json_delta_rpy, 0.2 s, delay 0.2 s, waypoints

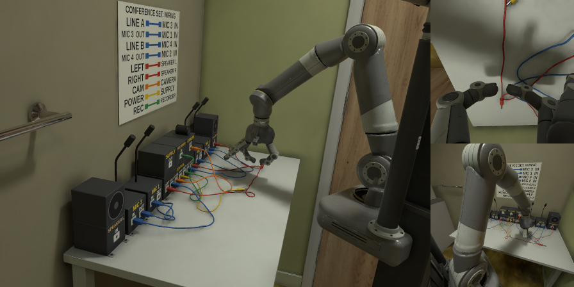R 529 61 69, 11 -14 -98, 85 53 2, 15, tips 0 -20 158, 30 125 157, 0 18 160, -30 125 157. Camera -430 1059 574, 74 -60 -30, -61 -79 7

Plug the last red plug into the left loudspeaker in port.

{"arm": {"position": {"x": 2.3, "y": 0.8, "z": -36.7}, "rotation": {"roll": -0.1, "pitch": -0.1, "yaw": -5.7}, "thumb": {"thumb_x": 0.0, "thumb_y": 0.7, "thumb_z": 0.1}, "index": {"index_x": 0.0, "index_y": 1.5, "index_z": -0.8}, "middle": {"middle_x": 0.0, "middle_y": -0.3, "middle_z": -0.1}, "ring": {"ring_x": 0.0, "ring_y": -0.5, "ring_z": -0.7}}}
